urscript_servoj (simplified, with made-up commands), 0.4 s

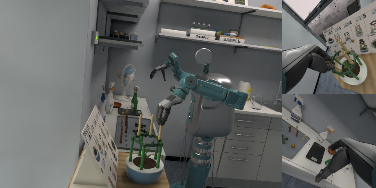R joints 86 66 -36 132 81 -107 55, 411 -290 347, 0 0 -100, 100 0 0, 96, tips 15 -12 123, 21 106 124, 4 106 125. L joints 88 107 -68 95 73 -68 38, 369 682 276, 7 1 -100, -69 -72 -5, 3, tips 15 -38 125, 22 -56 126, 4 -55 124. Torso joints 284. Base. Camera 417 1711 607, 6 -98 -20, -99 -9 12
right: servoj([1.4982, 1.1541, -0.6329, 2.2976, 1.4082, -1.8634, 0.9639])
right: rq_move(0)
right: set_thumb([0.015, -0.012, 0.123])
right: set_index([0.021, 0.106, 0.124])
right: set_middle([0.004, 0.106, 0.125])
left: servoj([1.5416, 1.8730, -1.1890, 1.6627, 1.2690, -1.1818, 0.6624])
left: rq_move(248)
left: set_thumb([0.015, -0.038, 0.125])
left: set_index([0.022, -0.056, 0.126])
left: set_middle([0.004, -0.055, 0.124])
set_torso([0.284])
set_base([0.000, 0.000, 0.0000])

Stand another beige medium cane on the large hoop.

left: servoj([1.5425, 1.8715, -1.1837, 1.6609, 1.2699, -1.1877, 0.6596])
left: rq_move(241)
left: set_thumb([0.015, -0.036, 0.125])
left: set_index([0.022, -0.058, 0.125])
left: set_middle([0.004, -0.057, 0.124])
set_base([0.000, 0.000, 0.0001])
